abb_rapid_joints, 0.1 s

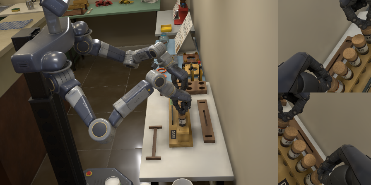R joints 39 60 -59 87 51 -77 6, 587 -172 166, 2 1 -100, 91 41 2, 0, tips 15 41 124, 23 50 125, 7 50 125, -9 41 60, -21 40 54. L joints 14 61 -55 80 38 -79 21, 589 11 166, 1 -1 -100, -90 43 -1, 0, tips 15 -41 124, 23 -50 125, 6 -50 125, -10 -41 60, -22 -40 55. Torso joints 593. Base. Camera 552 -1297 929, -11 86 -50, 99 7 -11
T_ROB_R: MoveAbsJ [39.3,59.9,-58.7,86.7,50.6,-77.0,5.9], vmax, fine, tool0;
T_ROB_R: g_MoveTo 0.0;
T_ROB_R: Set_thumb [14.9,41.4,123.9];
T_ROB_R: Set_index [23.4,50.3,125.1];
T_ROB_R: Set_middle [6.6,50.3,124.8];
T_ROB_R: Set_ring [-9.5,41.0,60.3];
T_ROB_R: Set_little [-21.2,40.2,54.4];
T_ROB_L: MoveAbsJ [13.9,61.1,-55.5,80.0,37.9,-78.8,21.4], vmax, fine, tool0;
T_ROB_L: g_MoveTo 0.0;
T_ROB_L: Set_thumb [14.7,-41.3,124.1];
T_ROB_L: Set_index [23.3,-50.1,125.2];
T_ROB_L: Set_middle [6.5,-50.3,124.8];
T_ROB_L: Set_ring [-9.7,-41.4,60.3];
T_ROB_L: Set_little [-21.5,-40.1,54.6];
Set_torso [592.6];
Set_base [0.0,0.0,0.0];

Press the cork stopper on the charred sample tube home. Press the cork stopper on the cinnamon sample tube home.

T_ROB_R: MoveAbsJ [39.0,58.9,-59.5,85.1,50.0,-75.8,5.0], vmax, fine, tool0;
T_ROB_R: Set_thumb [16.9,56.9,117.9];
T_ROB_R: Set_index [21.4,42.3,122.1];
T_ROB_R: Set_middle [5.6,42.4,120.9];
T_ROB_R: Set_ring [-10.5,42.0,58.8];
T_ROB_R: Set_little [-21.2,40.8,52.9];
T_ROB_L: MoveAbsJ [13.7,60.1,-56.0,78.3,37.7,-77.4,20.7], vmax, fine, tool0;
T_ROB_L: Set_thumb [16.7,-55.8,118.1];
T_ROB_L: Set_index [21.7,-43.1,121.7];
T_ROB_L: Set_middle [5.4,-43.3,121.3];
T_ROB_L: Set_ring [-9.7,-42.0,59.2];
T_ROB_L: Set_little [-21.4,-40.6,53.5];
Set_torso [591.1];
